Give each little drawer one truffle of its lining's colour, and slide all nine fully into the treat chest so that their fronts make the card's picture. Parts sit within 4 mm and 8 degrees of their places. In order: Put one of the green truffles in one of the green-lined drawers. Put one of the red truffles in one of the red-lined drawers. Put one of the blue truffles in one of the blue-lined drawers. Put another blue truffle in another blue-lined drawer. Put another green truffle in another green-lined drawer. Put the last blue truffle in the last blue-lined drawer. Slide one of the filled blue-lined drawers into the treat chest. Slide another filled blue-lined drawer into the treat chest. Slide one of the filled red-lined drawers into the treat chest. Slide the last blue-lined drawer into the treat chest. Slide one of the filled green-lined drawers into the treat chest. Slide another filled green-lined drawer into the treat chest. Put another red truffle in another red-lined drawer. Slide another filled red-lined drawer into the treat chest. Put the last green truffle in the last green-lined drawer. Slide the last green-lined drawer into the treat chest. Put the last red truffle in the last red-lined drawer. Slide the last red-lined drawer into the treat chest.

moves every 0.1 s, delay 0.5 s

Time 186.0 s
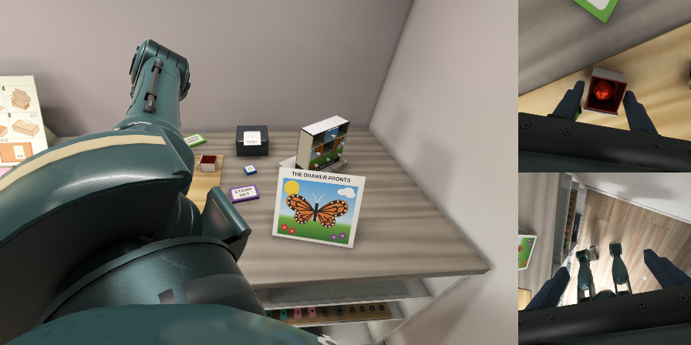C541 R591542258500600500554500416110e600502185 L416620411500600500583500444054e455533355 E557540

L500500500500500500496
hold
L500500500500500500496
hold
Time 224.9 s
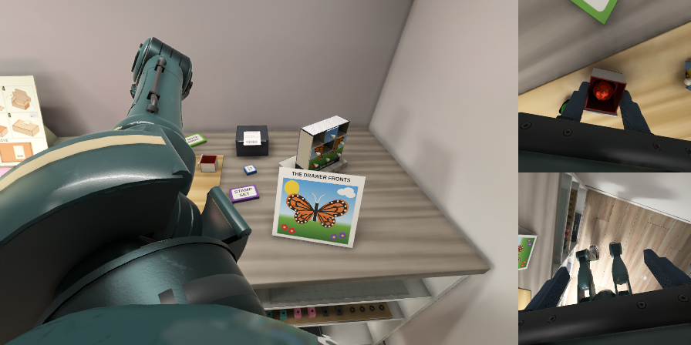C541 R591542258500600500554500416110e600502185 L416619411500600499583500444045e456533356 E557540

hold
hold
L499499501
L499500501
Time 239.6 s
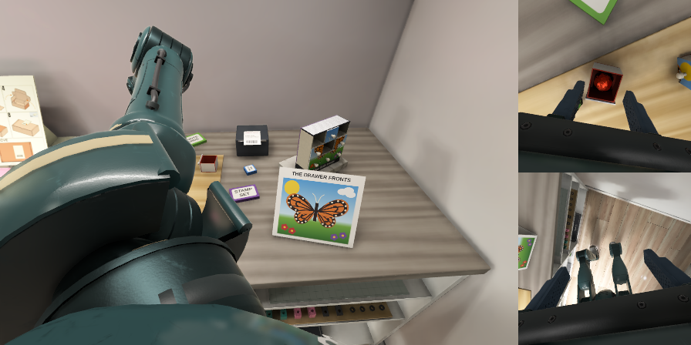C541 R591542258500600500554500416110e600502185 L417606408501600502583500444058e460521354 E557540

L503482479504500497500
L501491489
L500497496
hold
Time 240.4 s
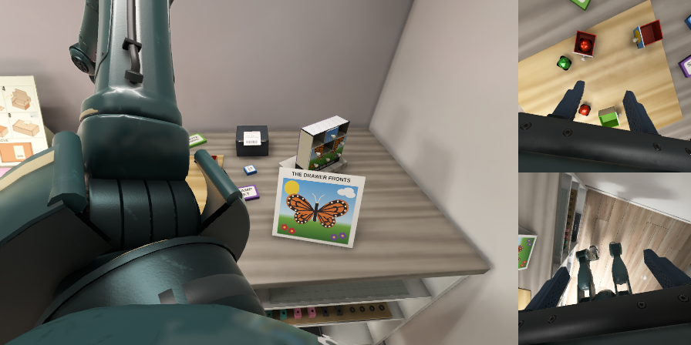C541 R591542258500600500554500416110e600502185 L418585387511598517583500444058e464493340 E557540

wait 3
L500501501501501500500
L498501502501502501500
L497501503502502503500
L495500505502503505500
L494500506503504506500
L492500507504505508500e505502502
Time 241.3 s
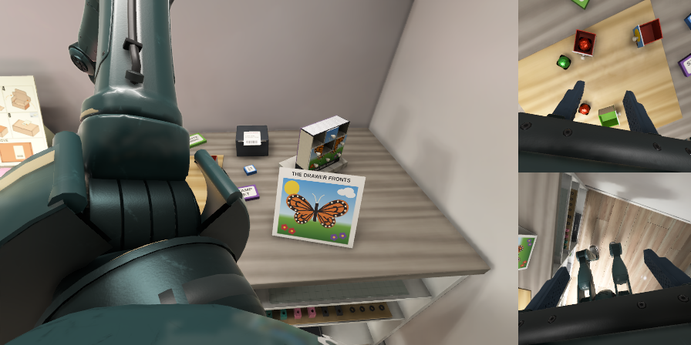C541 R591542258500600500554500416110e600502185 L419585388511598517582500443058e464493340 E557540

L490501508505506509500e507502502
L489500509505507511500e507503503
L487499509505507512500e507502503
L485498510504508514500e508503503
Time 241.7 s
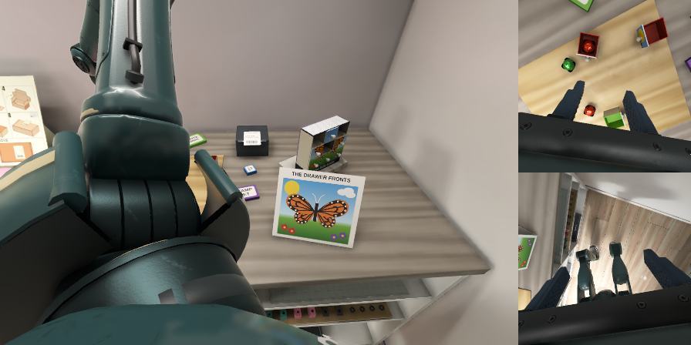C541 R591542258500600500554500416110e600502185 L417585389506598520579507440058e465493340 E557540

L483498510504509515500e508504503
L482497511504510517500e510504503
L480495510503509519500e511504503
L479492509502510522500e512504503
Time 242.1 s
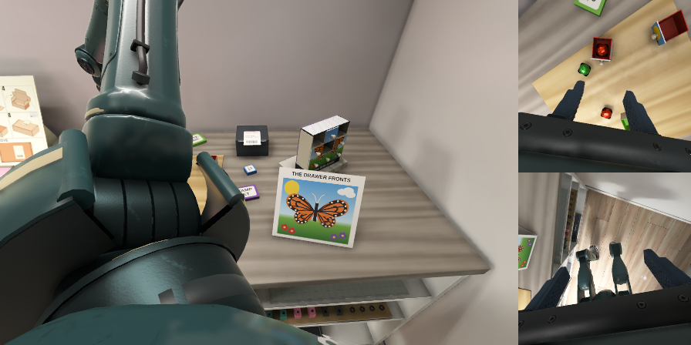C541 R591542258500600500554500416110e600502185 L412585393494596526571523433058e468494341 E557540

L477491507501510523500e512505504
L476488506500510525500e513507504
L474486504498509527500e513508505
L472484502496508529500e513510506
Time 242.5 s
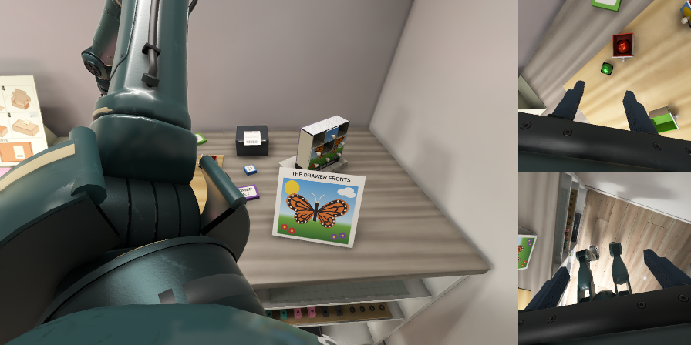C541 R591542258500600500554500416110e600502185 L405584397475591533554542427058e471496342 E557540

L470481499494507530500e512512507
L469478497492505532500
L468473494490504534500
L467469492489502536500e508520510
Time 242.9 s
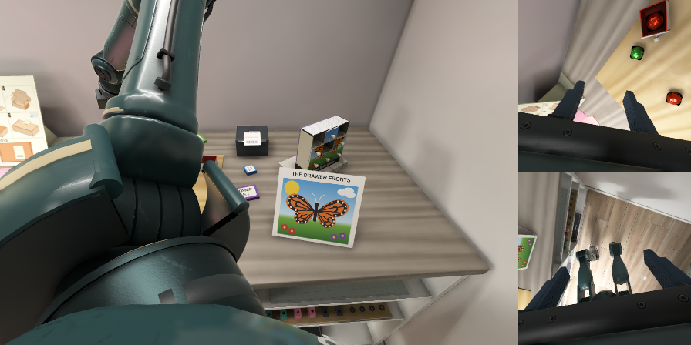C541 R591542258500600500554500416110e600502185 L394579400450578539525555420058e477498344 E557540

L466465490488501537500e506525512
L467459490487499539500e504529513
L469452493488499542500e499533514
L473447496488500544500e494537514
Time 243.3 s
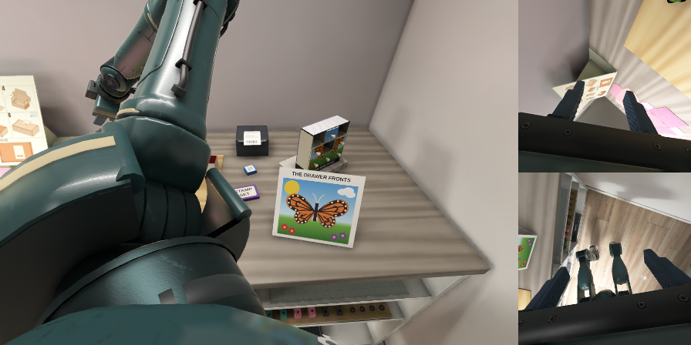C541 R591542258500600500554500416110e600502185 L382570399423553537493550414058e481504347 E557540

L479443501489503545500e489540513
L488441506489506545500e485540511
L499442511489509545500e481541509
L510447516488512545500e477539506
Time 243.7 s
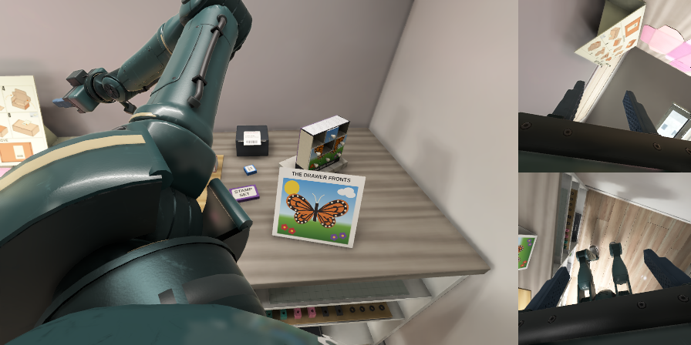C541 R591542258500600500554500416110e600502185 L368553395405509531472523407058e483516352 E557540

L520454520487514545500e471538504
L528463522485517544500e467533501
L536473522483520543500
L541485519480522541500
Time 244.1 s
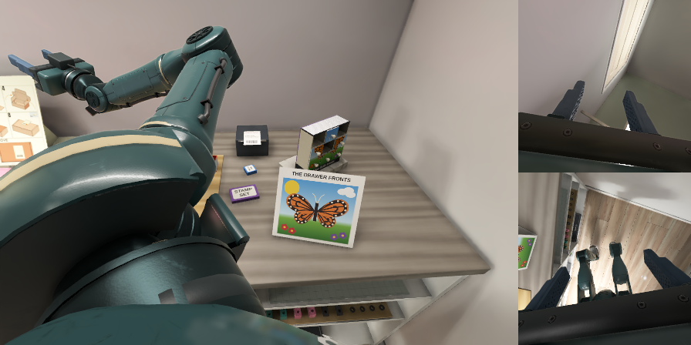C541 R591542258500600500554500416110e600502185 L363529397419457540462485409058e477532357 E557540

L545496517477524540500
L546508515473527537500
L549520515465531531500
L550532517455534519500e468493490
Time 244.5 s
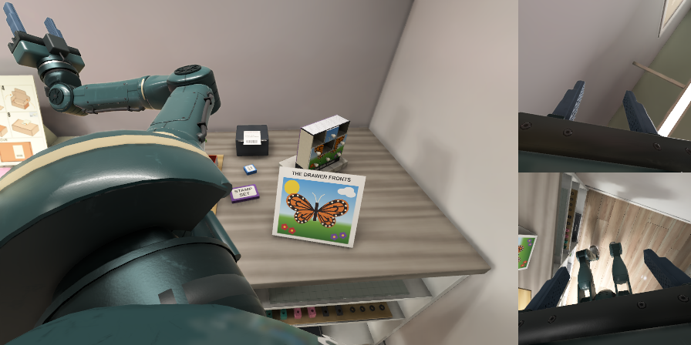C541 R591541258500600500554500416110e600501185 L374512406469432566466443426058e464545357 E557540

L545538519450529503500e479483494
L535536520451518492500e488480498
Re500500500 L526531519456508489500e495482499
Re500500499 L519526515460502490500e496483499
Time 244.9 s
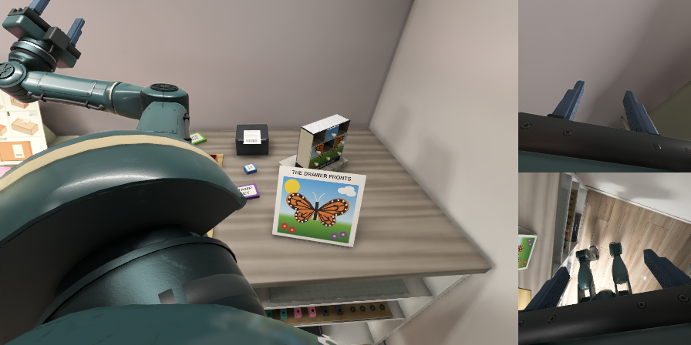C541 R591541258500600500554500416110e600501185 L393514413530463588484407467058e449550354 E557540

Re500499499 L513521509465498493500e495483498
Re500500499 L504516503471496499500e494486497
L496510498478496505500e491487495
L488504495487497511500e490492494
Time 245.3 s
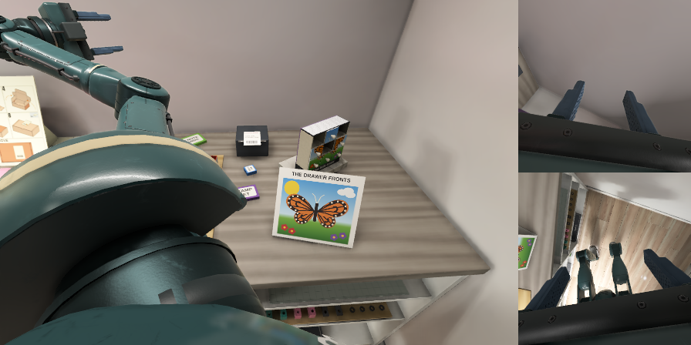C541 R591542258500600500554500416110e600502185 L408530421556520580480410538058e443544352 E557540

L482498493495500517500e487495493
L480492493502504522500
L479487493507509526500
L481485493510512529500
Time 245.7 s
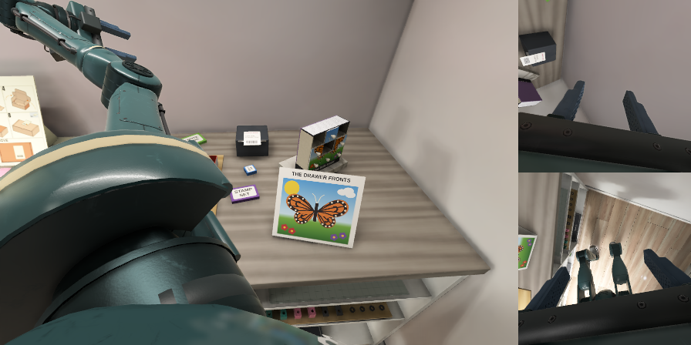C541 R591542258500600500554500416110e600502185 L411537423554551567475434571058e440538351 E557540

L484485493510515530500
L489486494509517530500
L491491495507519529500
L494494496506519528500e485501491
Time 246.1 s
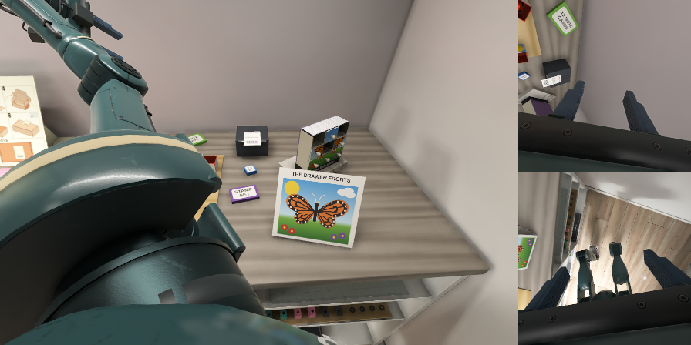C541 R591542258500600500554500416110e600502185 L403535420539566564498431572058e434537348 E557540

L495499496503520526500e483502490
L498503496501520525500e484502490
L498507497500520523500e486502490
L500510497499521522500e488504490
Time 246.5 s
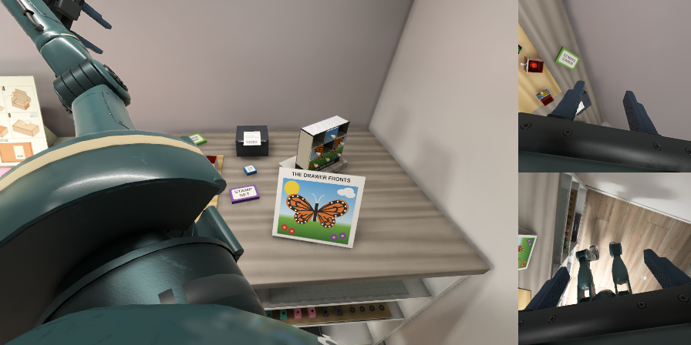C541 R591542258500600500554500416110e600502185 L397529418525572565545432558058e428538344 E557540

L500513496497521520500e488501489
L500516496496520518500e488501489
L500519495495519516500e489502490
L500521494495519514500e489503490
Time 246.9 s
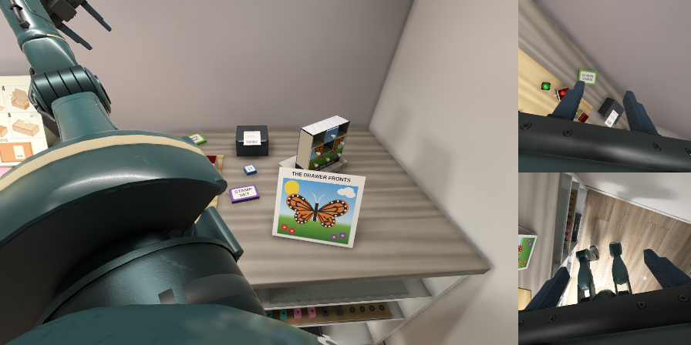C541 R591542258500600500554500416110e600501185 L396530416516578561580454538058e422538340 E557540

L500522493494519513500e490502490
L499523493493518511500e492501490
L499524492493517510500e492502491
L498524491493516508500e492501491
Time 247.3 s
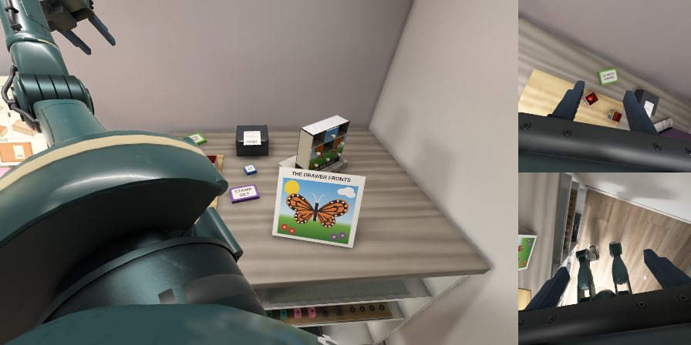C541 R591542258500600500554500416110e600501185 L396536414511584552597480513058e417539335 E557540

L497524490493515507500e493502492
L497523490493514506500e493500490
L497523489494514504500e492500491
L497521489494513503500e494501491
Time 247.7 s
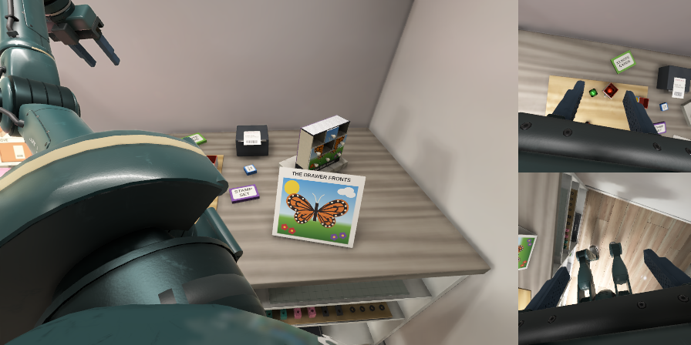C541 R591542258500600500554500416110e600501185 L396546412508591542599496488058e413540331 E557540

L497520489494511503500e495501494
L498519490495510502500e495502494
L498517490495509502500e496502494
L497515491496508501500e496500495
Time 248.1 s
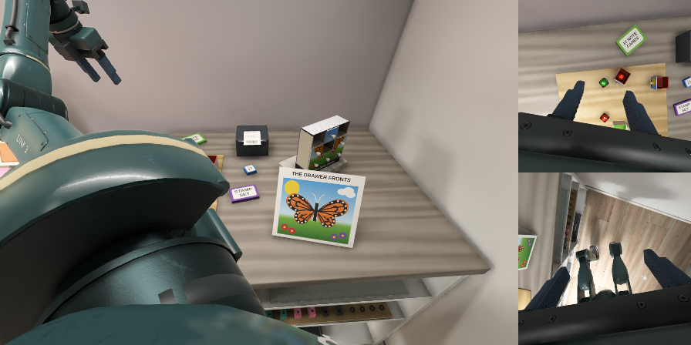C541 R591542258500600500554500416110e600501185 L395556407508595531594503467058e410540327 E557540

L497514491496506501500
L498512492496505500500
L499510493497505500500
L499507495498504500500
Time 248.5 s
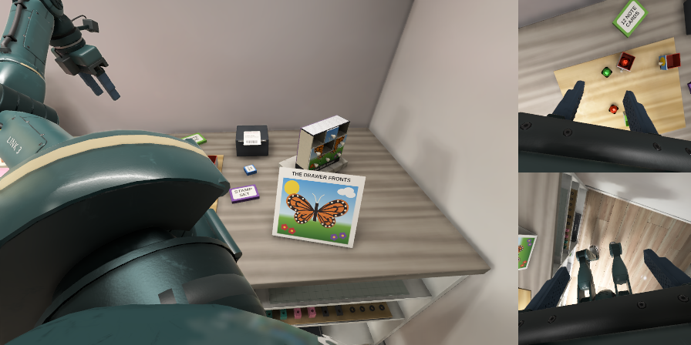C541 R591542258500600500554500416110e600501185 L394564403509597522588503453058e408541325 E557540

L499505496498503500500
L499504497
Le499496498
hold
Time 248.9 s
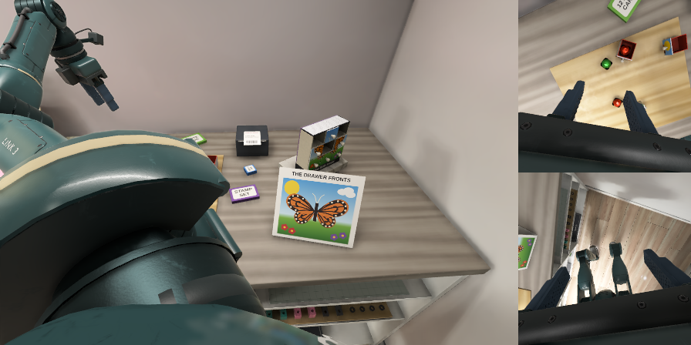C541 R591542258500600500554500416110e600501185 L393569400510598516584501446058e407542323 E557540

hold
hold
L505508503499500501476
L510517505
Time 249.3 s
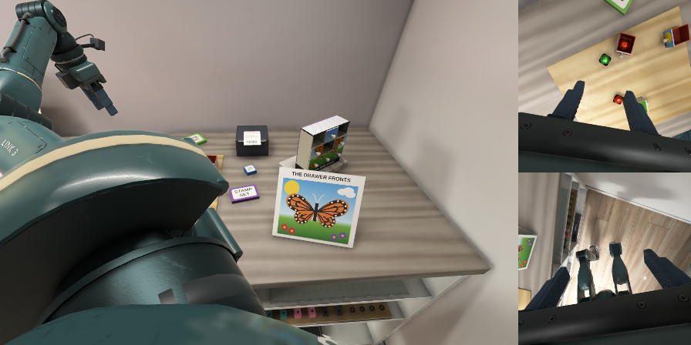C541 R591542258500600500554500416110e600501185 L392571398510598514583500444058e406542322 E557540

L516528509498500502500
L520536511496500503500
L524540513496500503500
L525542512496500503500
